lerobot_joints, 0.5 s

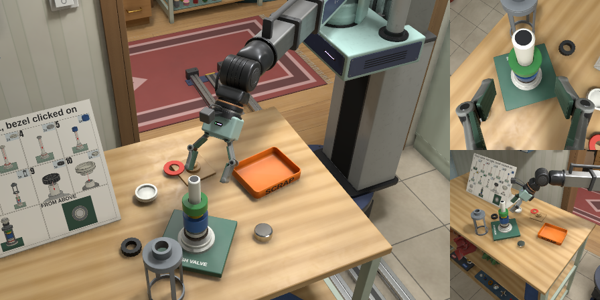R joints -38 94 110 110 0 -52 0, 705 509 188, 52 41 -75, 62 -79 0, 76. Torso joints 625. Camera 1029 1316 1021, -31 -68 -66, -91 41 1
{"j1.pos": -37.7, "j2.pos": 93.7, "j3.pos": 110.0, "j4.pos": 109.9, "j5.pos": 0.5, "j6.pos": -52.0, "j7.pos": -0.5, "grip.pos": 79, "t1.pos": 624.9}

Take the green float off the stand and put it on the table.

{"j1.pos": -37.8, "j2.pos": 89.6, "j3.pos": 116.1, "j4.pos": 116.0, "j5.pos": 0.0, "j6.pos": -41.8, "j7.pos": 0.1, "grip.pos": 79, "t1.pos": 624.9}
